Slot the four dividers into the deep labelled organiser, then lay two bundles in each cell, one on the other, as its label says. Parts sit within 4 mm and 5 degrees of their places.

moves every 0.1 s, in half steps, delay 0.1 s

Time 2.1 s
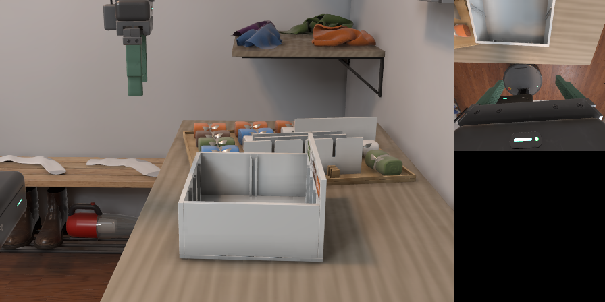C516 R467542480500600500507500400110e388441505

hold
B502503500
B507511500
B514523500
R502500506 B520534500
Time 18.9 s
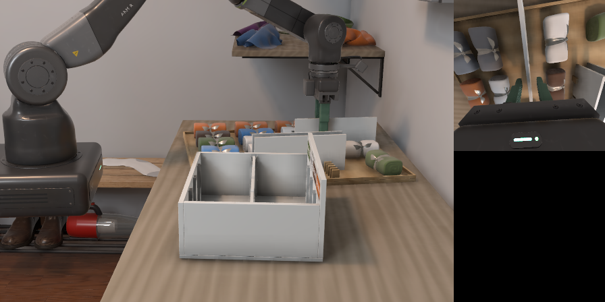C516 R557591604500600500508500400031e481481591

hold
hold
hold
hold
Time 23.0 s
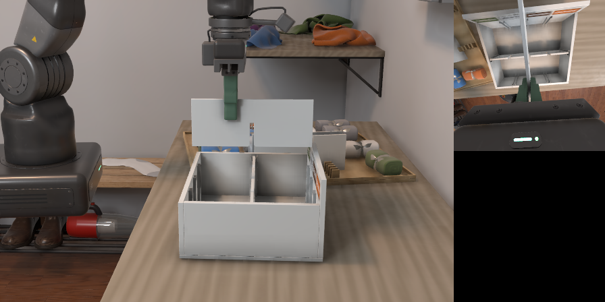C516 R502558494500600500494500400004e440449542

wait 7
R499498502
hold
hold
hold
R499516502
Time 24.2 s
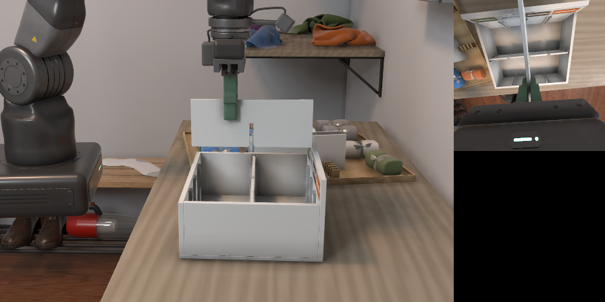C516 R502558494500600500494500400004e440449542

R499534504
R503540503
R504538501
R502534501
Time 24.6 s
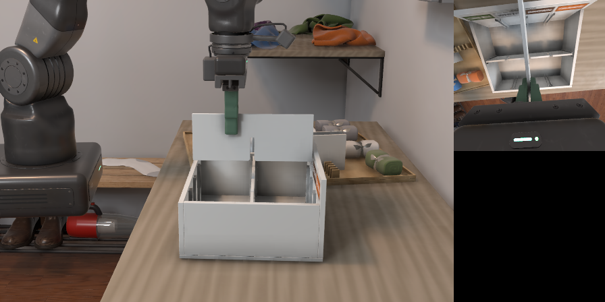C516 R503566494500600500494500400004e445451540

R501530502
R499526502
R498526501
R498528501
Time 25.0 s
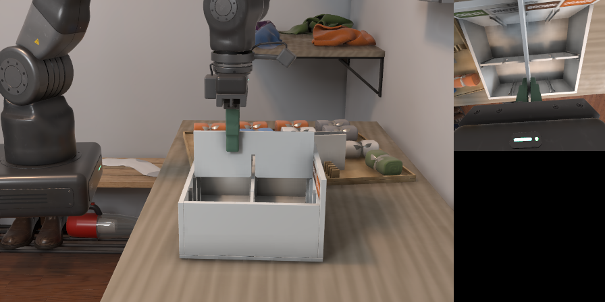C516 R503573494500600500494500400004e448453538

R496534501
R496540501
R496544501
R499548502
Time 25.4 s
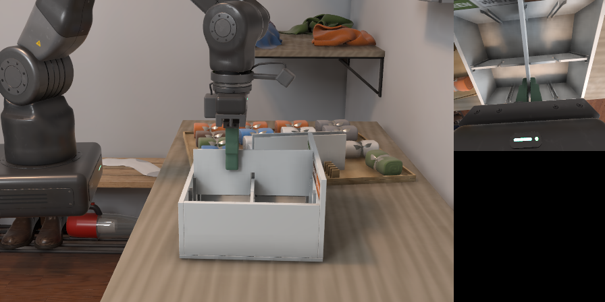C516 R502582494500600500494500400004e453456536

R501546502
R499538502
R496526501
R498514501
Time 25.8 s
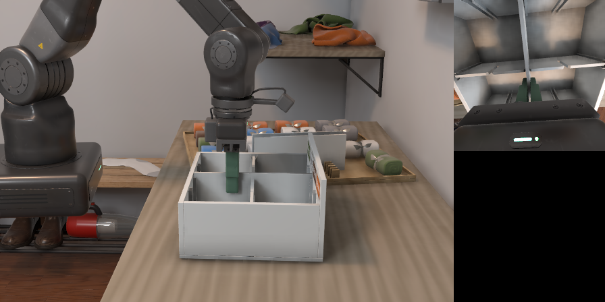C516 R503591494500600500494500400004e458460533

R499506502
hold
hold
R498500501502502499520
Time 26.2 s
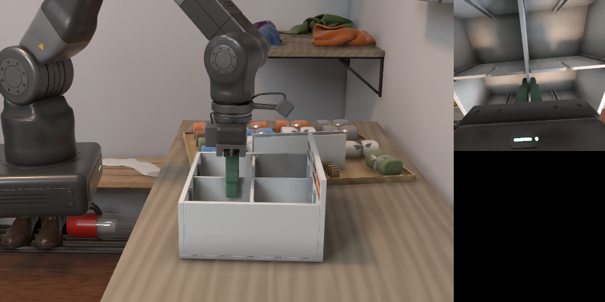C516 R503591494500600500494500400004e459461533

hold
hold
hold
hold
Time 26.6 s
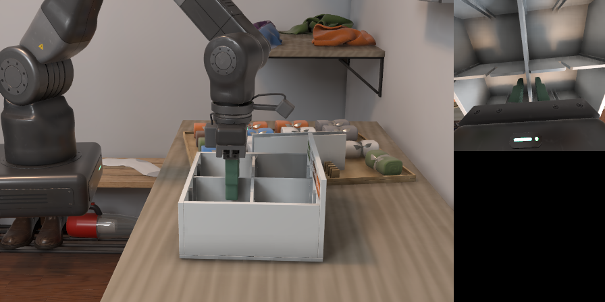C516 R503592494500600501493501400024e459461533

hold
R499494502
R499470502
R499442504
R503418516499498498500
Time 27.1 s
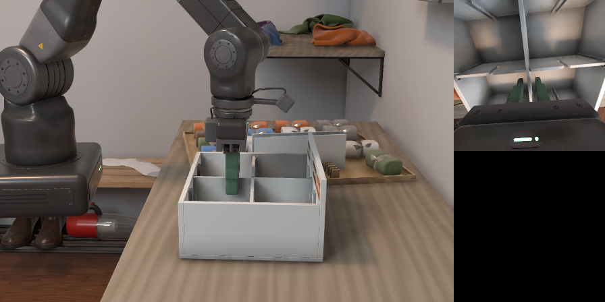C516 R503585495500600500493501400024e455458535

R510414534500496500489
R522446566500496500500
R532486593500494500500
R538504603500492500500
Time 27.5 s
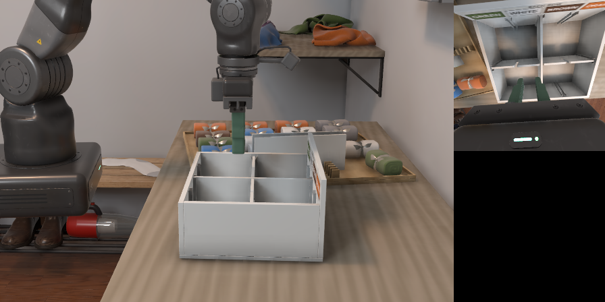C516 R507574508500600500497500400015e450453544

R538506605500492500500
R536508604500492500500
R536510604502492499500
R538508603502492499500
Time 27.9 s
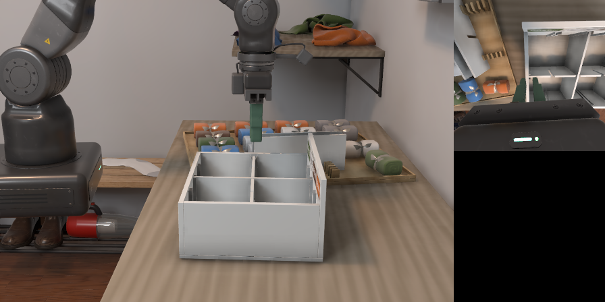C516 R516576531500600500503500400013e453453554

R538508603502494499500
R538508603502494499500
R537508602502492499500
R534508596500492500500
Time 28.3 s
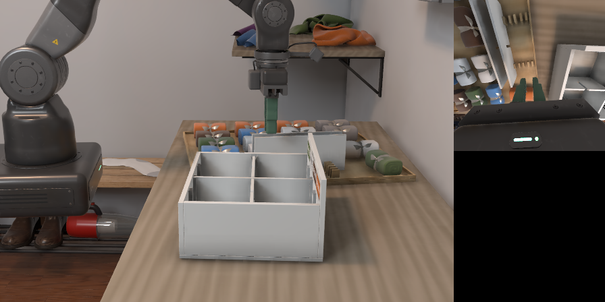C516 R525578554500600500509500400013e458456564

R530506585500494500500
R523504562501496498500
R514502538
R505500517502498499500
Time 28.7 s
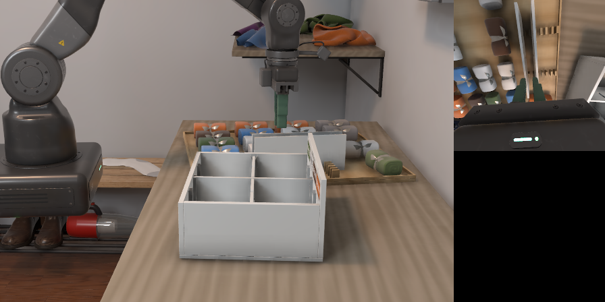C516 R530579568500600500512500401013e461458571

hold
hold
hold
R498498501
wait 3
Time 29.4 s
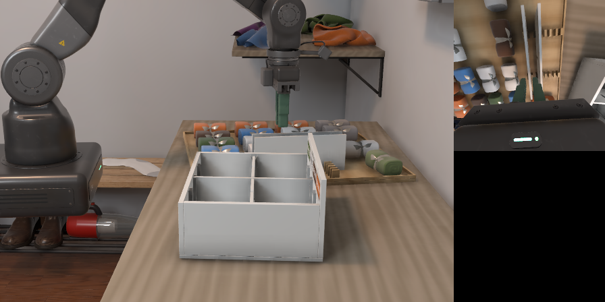C516 R530579569500600500512500401013e461458572

hold
hold
R499500498
R499500496
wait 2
R498498501
R498500501
R498516501
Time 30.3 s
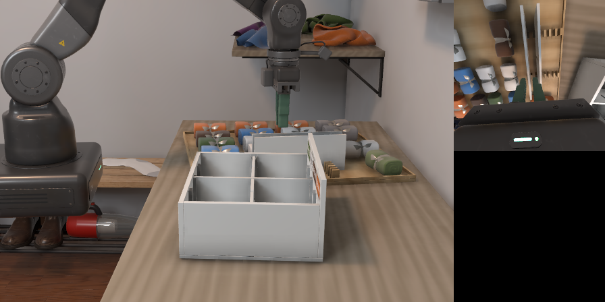C516 R530579568500600500512500401013e461459571

R498534501
R498542501
R498540499
R498534499
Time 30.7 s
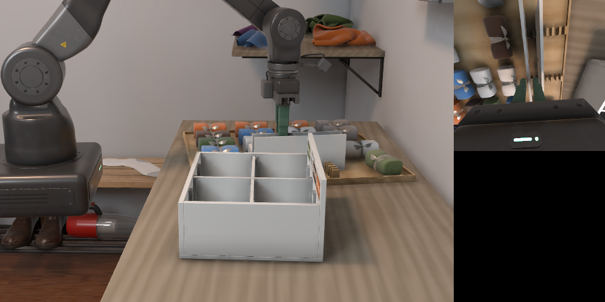C516 R530588568500600500512500401013e466462572

R500524500
R498512501
hold
hold
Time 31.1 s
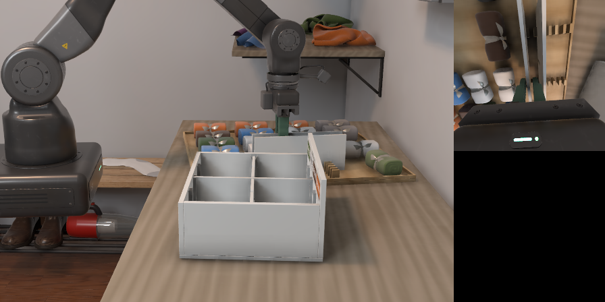C516 R530591568500600500512500401013e468464573

R498498499500500500487
hold
R500500500
hold
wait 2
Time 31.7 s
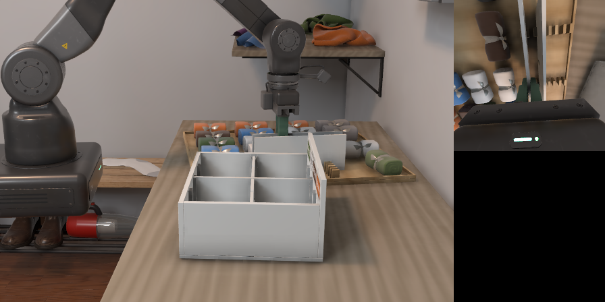C516 R530591568500600500512500401005e468464573

hold
hold
R498474499
R498446499
R497420497
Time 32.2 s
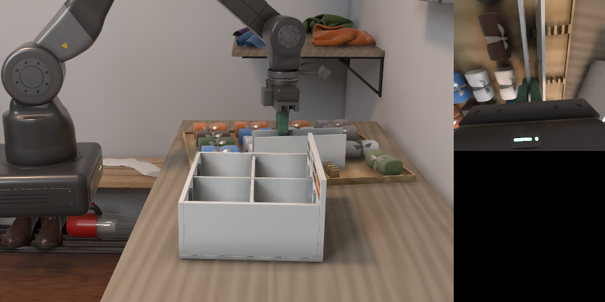C516 R530586568500600500513500401004e465461572

R495408491
R482416470500504500500
R470434444500506500500
R462452424500508500500
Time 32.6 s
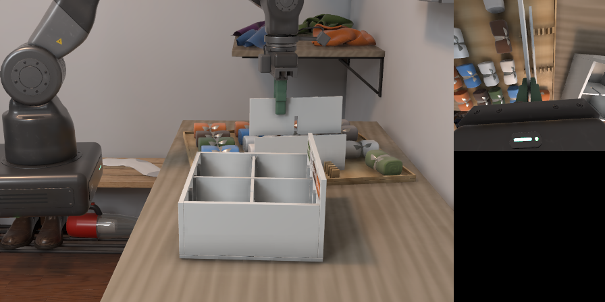C516 R527568562500600500510500401004e453453567

R457464415500508500500
R459470412498508501500
R457472413498508501500
R457474413500508500500
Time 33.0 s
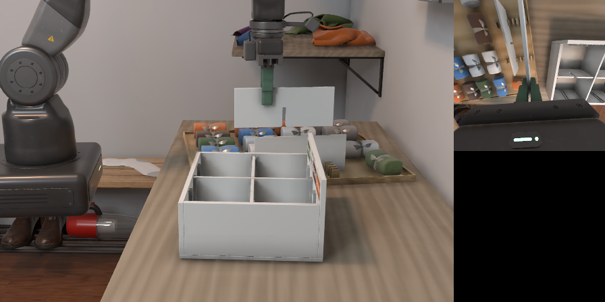C516 R518561543500600500504500400004e444449560

R454476412500508500500
R456482409498508501500
R456490411498508501500
R458496419498508501500
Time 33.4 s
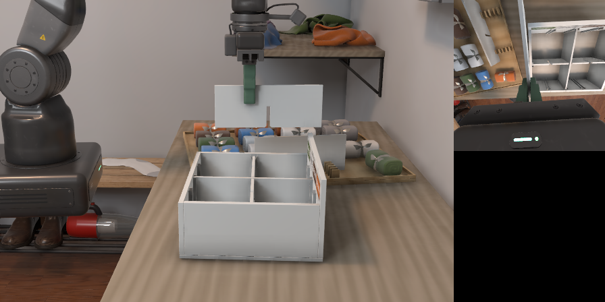C516 R509558523501600501498501400004e438447553

R464500431498506501500
R474500449498504501500
R484500467
R492500486500502500500
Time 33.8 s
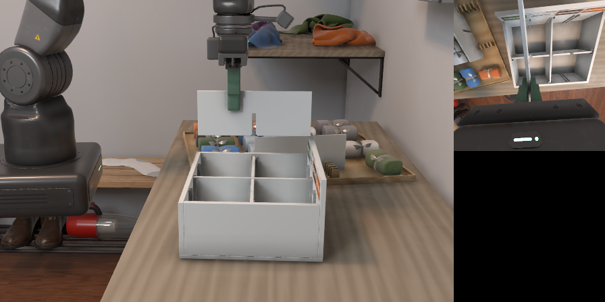C516 R503558511500600500494500400004e437447549

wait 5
R498498501
hold
hold
hold
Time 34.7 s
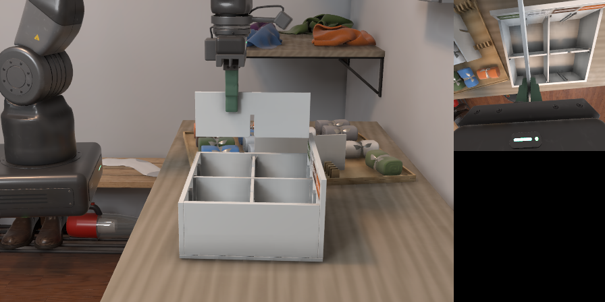C516 R503558510500600500494500400004e437447549

hold
R499498502
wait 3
R499516502
R501534502
R502540501
R504538501
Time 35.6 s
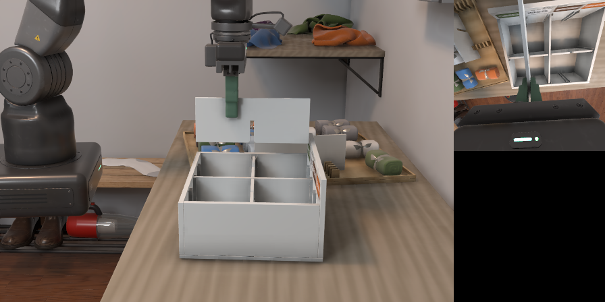C516 R503563510500600500494500400004e440448548

R502534501
R502530501
R501526502
R500526500
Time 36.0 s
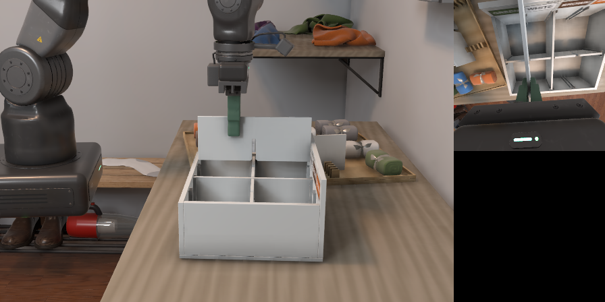C516 R504570511500600500494500400004e445450546

R498530501
R496534501
R496540501
R498546501
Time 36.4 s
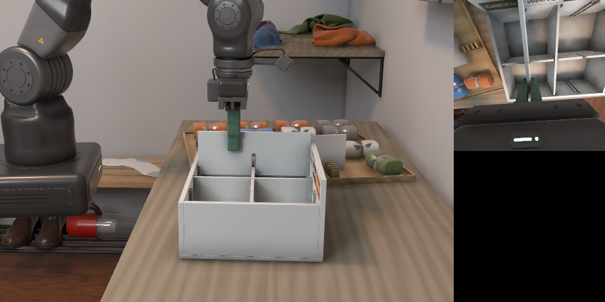C516 R503578511500600500494500400004e450453545

R498548501
R499546502
R499538502
R498528501
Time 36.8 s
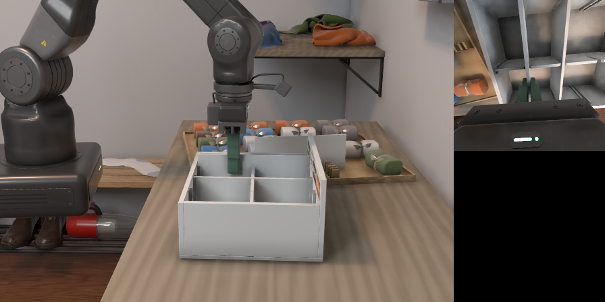C516 R504588511500600500494500400004e457457542

R498514501
R498504501
hold
hold
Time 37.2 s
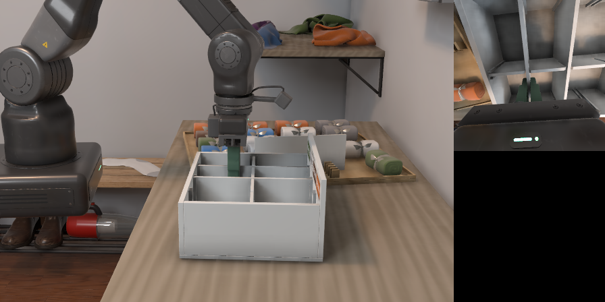C516 R504591510500600500494500400004e459458542

R498500501500498500520
hold
hold
hold
hold
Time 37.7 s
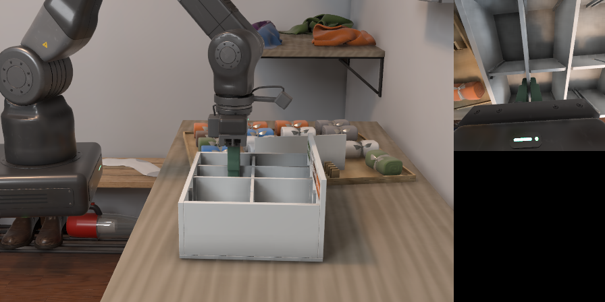C516 R504592510500600500495500400025e459458542

hold
R499484502
R499460502
R500436506
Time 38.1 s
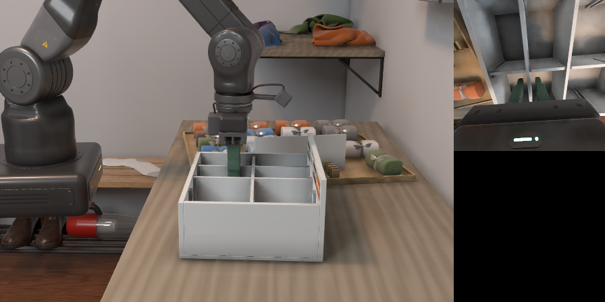C516 R504588511500600500495500400024e456456543

R503418511
R516428533500498500506
R531462562500494500500
R544492583500492500500
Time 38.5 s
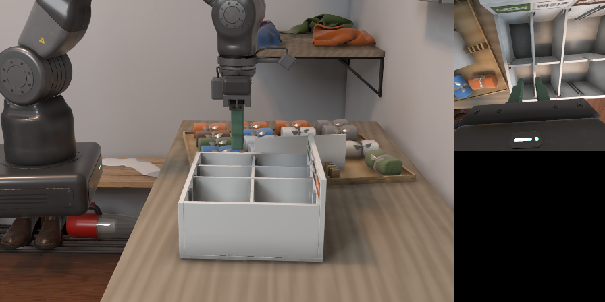C516 R507574518500600500497500400031e448451549

R548506588500490500500
R546510588500490500500
R546510588500490500500
R548510588502492499500
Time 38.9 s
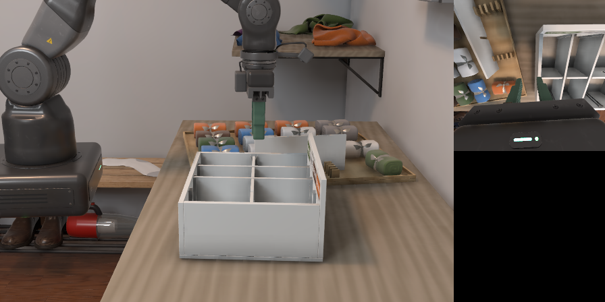C516 R518576537500600499504499400030e454454557

R546510588502492499500
R542510583502492499500
R539508574499492498500
R532506557499494498500
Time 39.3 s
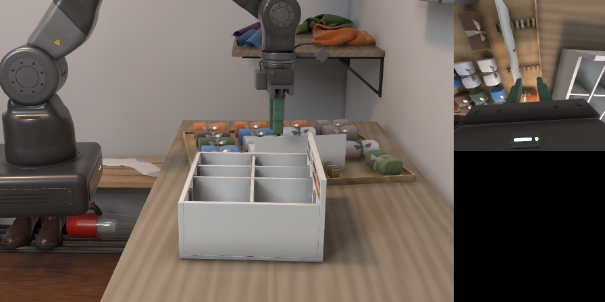C516 R528578556500600499510499401030e460457566

R518504538502496499500
R510500520
R503500510
R499500504500498500500
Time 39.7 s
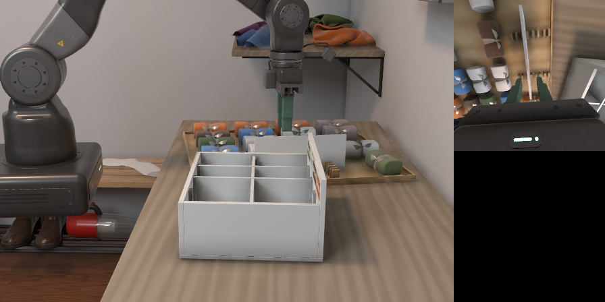C516 R531579562500600500512500401030e462459568

hold
R499498498
hold
hold
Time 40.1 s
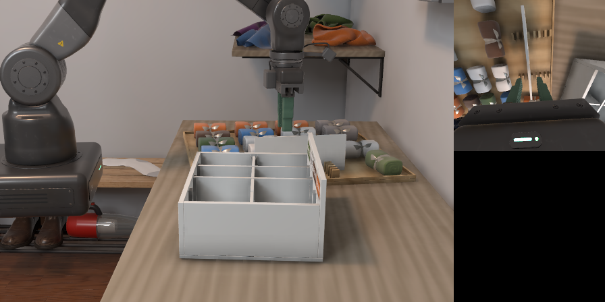C516 R531579562500600500513500401030e462459568

hold
hold
R498498499
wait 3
R498518499
R498536501500502500500
R498542501
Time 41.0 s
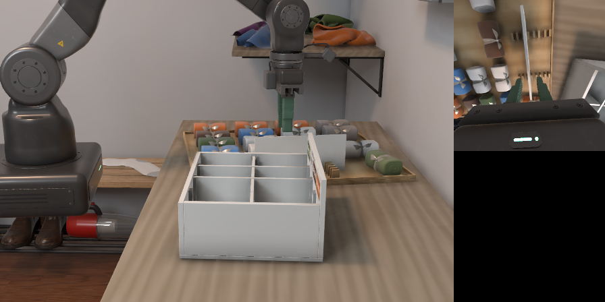C516 R531582561500600500513500401030e464461569

R498540501
R498534499
R498526499499500498470
R498514501
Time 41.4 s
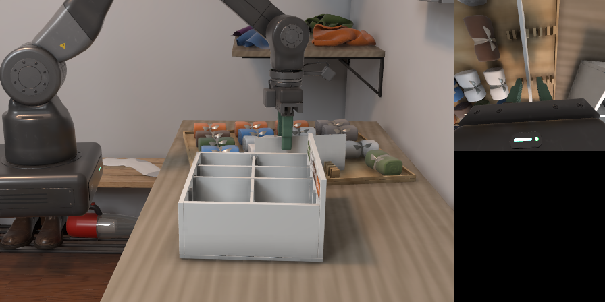C516 R531590561500600500512500401030e469464569

R498504501
hold
hold
hold
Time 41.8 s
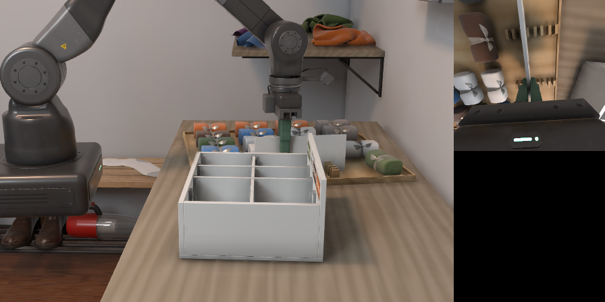C516 R531592561500600500512500401004e469464569

hold
hold
R498472501
R498442499
R497418497
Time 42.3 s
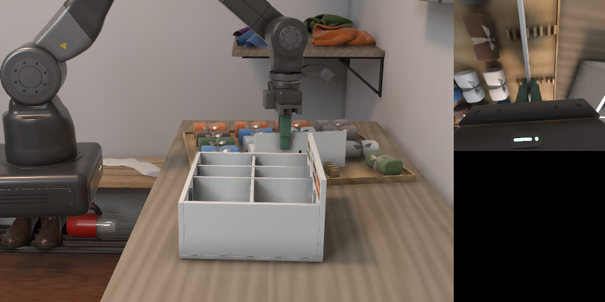C516 R531586561500600500512500401004e465461569

R497406490
R488414466501502502500
R476430441501504502500
R470448421500504500500
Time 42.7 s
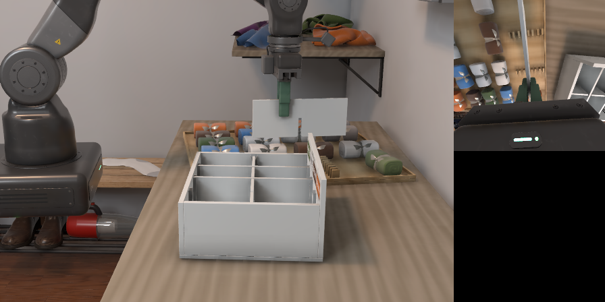C516 R528568554500600500510500401004e454454564

R465460412500506500500
R464466409500506500500
R463468407500506500500
R463474407498506501500
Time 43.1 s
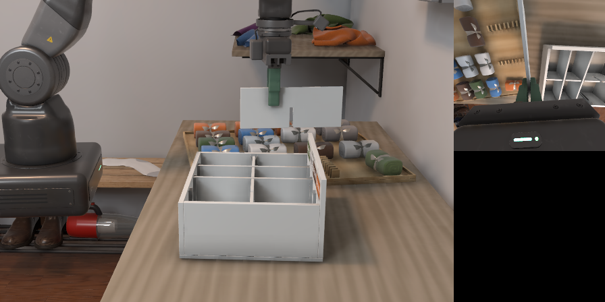C516 R521560534500600501506501400004e447450556

R463482405498506501500
R463490405498506501500
R463496405500506500500
R463500405500506500500
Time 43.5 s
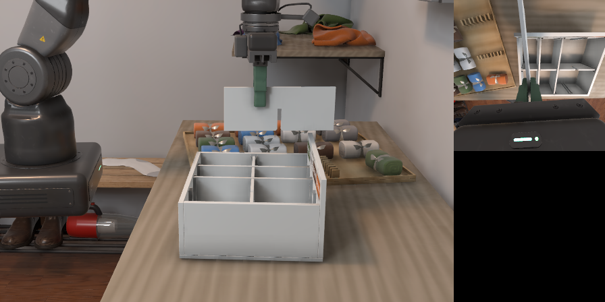C516 R513557513500600501501501400004e443449549

R462500403498506501500
R462500403498506501500
R463500407498506499500
R466500414498506499500
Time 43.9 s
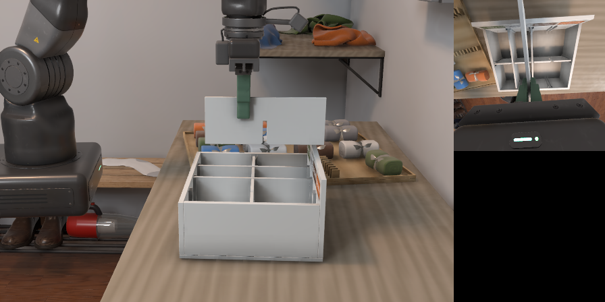C516 R505558491500600501497501400004e443451540

R471500425498506501500
R479498446
R486498467500502500500
R492498486
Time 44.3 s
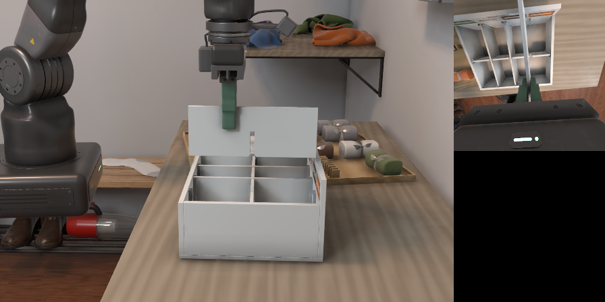C516 R501558478500600500494500400004e443452534

hold
R499498502
hold
hold
hold
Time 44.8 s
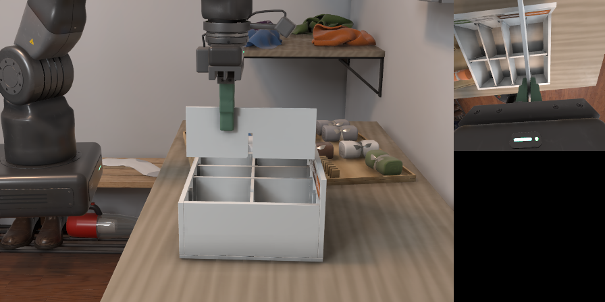C516 R500558478500600500494500400004e443452534

hold
hold
hold
R499498504
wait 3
R499514502
R499532502
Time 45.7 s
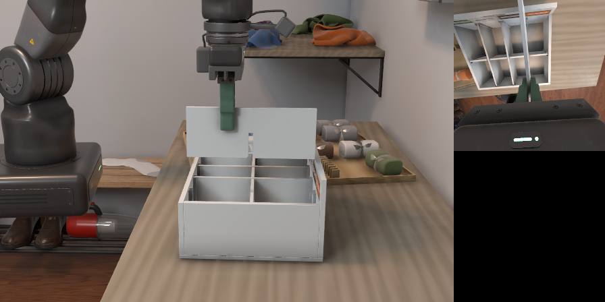C516 R501559478500600500494500400004e444452533

R503540503
R505536503
R502534501
R501530502
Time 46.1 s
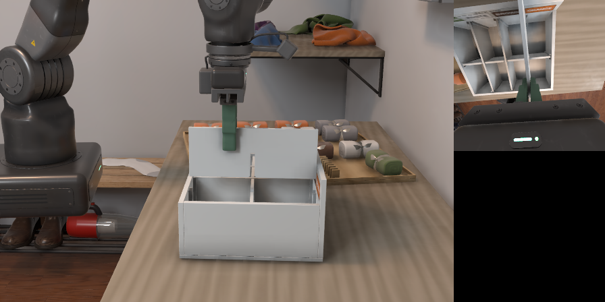C516 R502568478500600500494500400004e448455531

R499526502
R499526502
R496528501
R496532501
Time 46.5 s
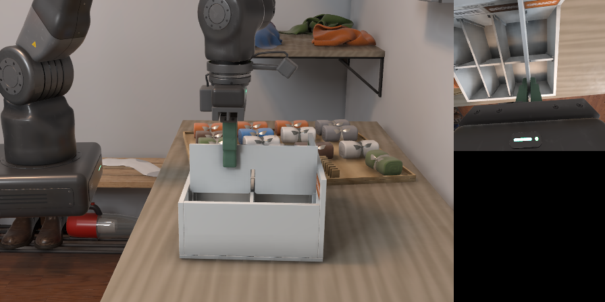C516 R501574478500600500494500400004e451457529

R497540503
R499546502
R499548502
R499546502
